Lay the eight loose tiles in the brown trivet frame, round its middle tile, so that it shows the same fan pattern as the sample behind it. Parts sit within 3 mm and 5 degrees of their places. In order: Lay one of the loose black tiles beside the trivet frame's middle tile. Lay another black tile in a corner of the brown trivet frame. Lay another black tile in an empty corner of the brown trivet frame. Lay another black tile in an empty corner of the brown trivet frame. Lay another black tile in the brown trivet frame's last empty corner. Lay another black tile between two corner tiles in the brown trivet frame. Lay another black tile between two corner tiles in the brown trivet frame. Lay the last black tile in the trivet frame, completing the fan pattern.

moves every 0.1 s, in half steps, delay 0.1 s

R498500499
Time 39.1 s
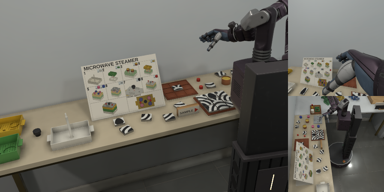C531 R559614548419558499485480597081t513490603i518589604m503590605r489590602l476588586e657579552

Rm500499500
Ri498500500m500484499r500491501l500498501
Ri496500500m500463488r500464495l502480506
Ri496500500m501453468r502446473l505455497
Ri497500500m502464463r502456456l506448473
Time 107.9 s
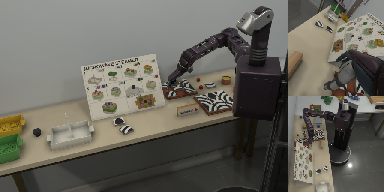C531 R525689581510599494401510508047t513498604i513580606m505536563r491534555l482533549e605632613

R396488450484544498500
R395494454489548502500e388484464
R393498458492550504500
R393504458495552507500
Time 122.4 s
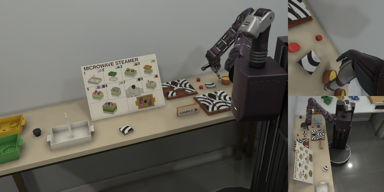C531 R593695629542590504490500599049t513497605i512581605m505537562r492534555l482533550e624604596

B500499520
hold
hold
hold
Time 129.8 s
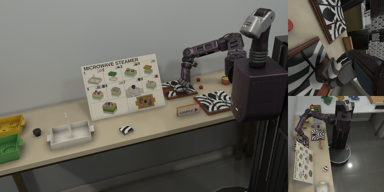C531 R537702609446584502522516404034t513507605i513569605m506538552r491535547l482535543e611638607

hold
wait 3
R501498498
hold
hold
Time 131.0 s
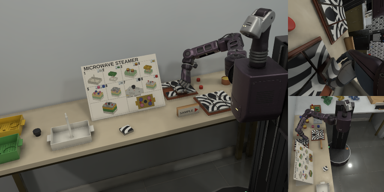C531 R538705609446584503523517404034t513507605i513569605m506538552r491535547l482535543e610638607

R500514497
R500510497
R503506495t499512499
R506502495501500498500
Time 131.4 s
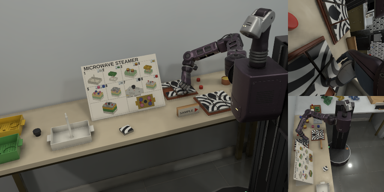C531 R538708609446584503523518404034t514507605i513569605m506538552r492536547l482535543e610638607

R502500494504500488500
R495502497505500479500t500509499i500491499
R495502497503500482500t501503500i500497500
R496500499t501499500i500502500
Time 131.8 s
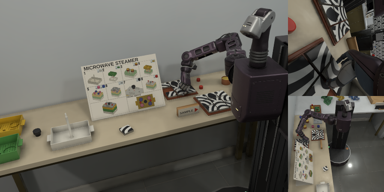C531 R538708608454589505524518405035t512506604i512569605m506538552r492536547l482535543e607637607

R498500499501500498500t501497500i501504500
Rt501495500i501505500
R500500497t500492500i500511500m500499504r500500503l500500502
Rt499495500i500512499m500498506r500499503l500499502
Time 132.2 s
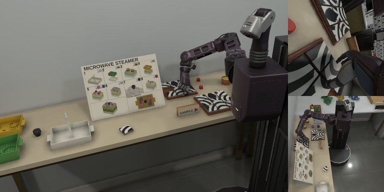C531 R538708609455589505524517405041t514502605i513573605m506538552r492536547l482535543e606637608

Ri500508499m500499507r500498506l501498505
R500498497i500501500m500500505r500499503l500499503
R498492499i500498501m500501504r500500503
R499488502r500500502l500500501
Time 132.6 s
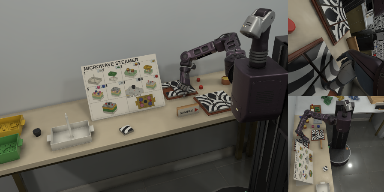C531 R538708608455589505525517405049t513498604i513582605m506536560r492534552l482533547e606637608

Rl500500501
R498496499m500500501r500500502
Rl500500501
Rr500500501l501500501
Rl501500501
R500488497l501500501
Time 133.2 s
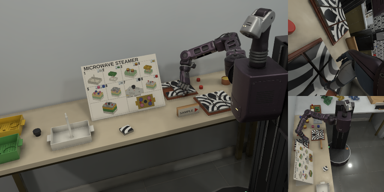C531 R538707609455589505525518405048t513498604i513581606m506537562r492534555l482533549e606637608

R500466497l500500501
R497440490
R490420476500498500500
R474414450497496500500
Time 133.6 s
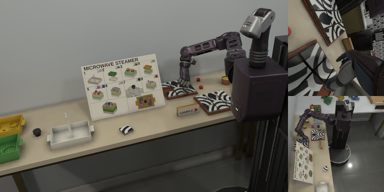C531 R538699608455589505525518405048t513498604i513581606m506537562r492534555l482533550e608636607

R455418421496492499500
R439436400493490500500
R427458389493488500500
R421478387493488500500
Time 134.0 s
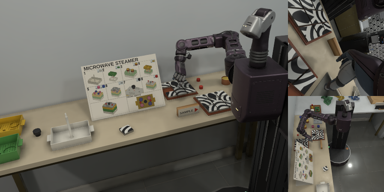C531 R528684592455590500530515406048t513498604i513581606m506537562r492534555l482533550e605635608

R415490388493488500500
R409498391491490499500
R403506394491490499500
R399514401494488498500
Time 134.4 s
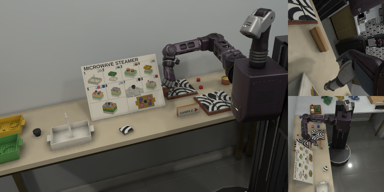C531 R511682569457590492537510408048t513498604i513581606m506537562r492534555l482533550e585637609

R397518407496488499500
R393522409496490499500
R392526413494492498500e375518441
R392530418494492498500
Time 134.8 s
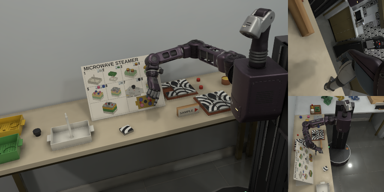C531 R490686550460590485545505411048t513498604i513581606m506537562r492534555l482533550e559641602

R388532423496490499500
R392538428496492499500
R399542438497492500500
R420542453499494502500
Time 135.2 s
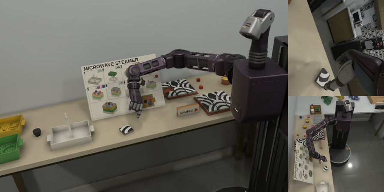C531 R468693534463591479550501414048t513498604i513581606m506537562r492534555l482533550e535646585

R442540468499496502500
R467532484
R486516495
hold
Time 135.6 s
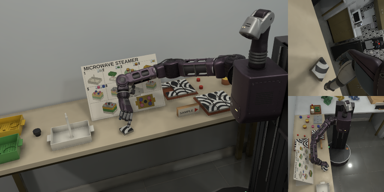C531 R457700528464590477553500415048t513498604i513581606m506537562r492534555l482533550e523651568

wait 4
R503498500
hold
R504498498
hold
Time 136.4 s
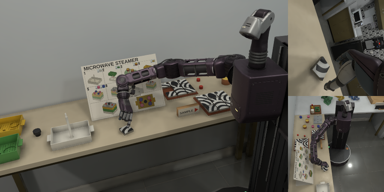C531 R457700529463590477553500415048t513498604i513581606m506537562r492534555l482533550e523651567

hold
hold
R507512500500498500500
R512526501
R512536501500498500500e503512500
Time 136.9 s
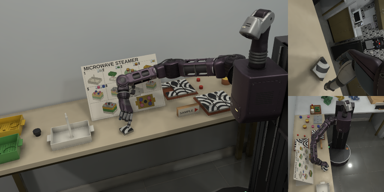C531 R458701529463590477553500415048t513498604i513581606m506537562r492534555l482533550e523652568

R507538500500498500500
R504534498500498500500
R504526498t500504500i500497500
R503516500
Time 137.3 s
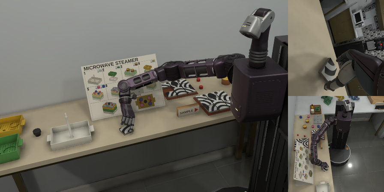C531 R459709529464590476554500416048t513498604i513581606m506537562r492534555l482533550e524655567

R503512500t500505500i500497500
Rt500504500i500497500
Rt500504500
Rt500504500i500497500
